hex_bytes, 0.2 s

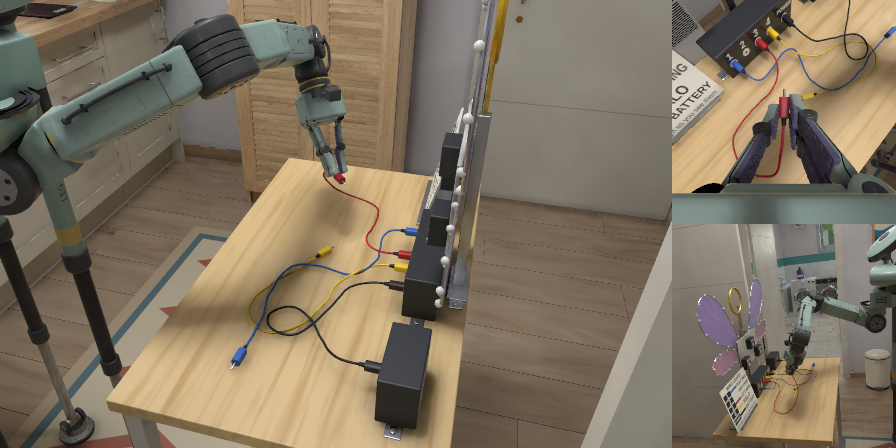R 3 522 996, 26 81 -53, -89 0 -45, 13. Base. Camera 675, 0 55 83, 100 -1 0

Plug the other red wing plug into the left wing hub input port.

92575184394B800630FFB800800800
